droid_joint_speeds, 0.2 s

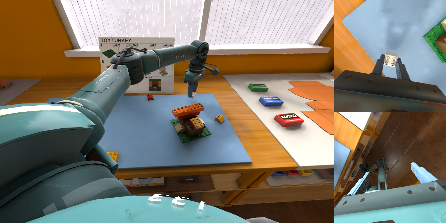R joints -9 130 33 103 -47 97 -149, 359 -319 300, 0 0 -100, 0 -100 0, 110. L joints 91 32 -89 53 -90 92 -70, 609 289 59, 0 0 -100, -100 2 0, 30. Torso joints 260. Base. Head 38 41. Camera 96 52 416, 59 46 -66, 61 -79 0

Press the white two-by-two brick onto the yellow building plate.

[0.00, 0.00, 0.00, 0.00, 0.00, 0.00, 0.00, 0.00, 0.00, 0.00, 0.00, 0.01, 0.00, 0.00, 0.00, 1.00, 0.000, 0.000, 0.000, 0.00, 0.00, 0.00]
